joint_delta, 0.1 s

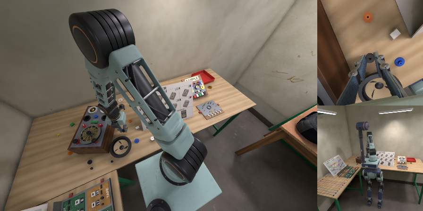R joints -25 37 6 122 -10 21 61, 380 198 865, 0 0 -100, -38 -93 0, 23. Torso joints 419. Base. Head -24 52. Camera -11 105 1548, 56 -25 -79, -41 -91 0

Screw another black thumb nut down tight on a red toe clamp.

R515487517503482512460490 B500500500 E500500
